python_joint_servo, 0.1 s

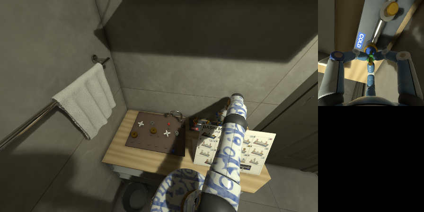R joints 20 75 -8 34 9 73 -16, 654 -241 94, -4 2 -100, 99 -16 -4, 16, tips 0 -16 132, 13 7 132, -14 8 132. Torso joints 528. Base. Camera 20 165 834, 70 13 -71, 18 -98 0
arm.servo_j([0.345, 1.315, -0.146, 0.599, 0.154, 1.276, -0.275])
arm.gripper.move(0.016)
arm.move_thumb(0.000, -0.016, 0.132)
arm.move_index(0.013, 0.007, 0.132)
arm.move_middle(-0.014, 0.008, 0.132)
torso.move(0.528)
base.move(0.000, 0.000, 0.000)

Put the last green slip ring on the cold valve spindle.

arm.servo_j([0.347, 1.352, -0.144, 0.587, 0.155, 1.250, -0.274])
arm.gripper.move(0.001)
arm.move_thumb(0.000, -0.013, 0.129)
arm.move_index(0.011, 0.005, 0.131)
arm.move_middle(-0.011, 0.005, 0.129)
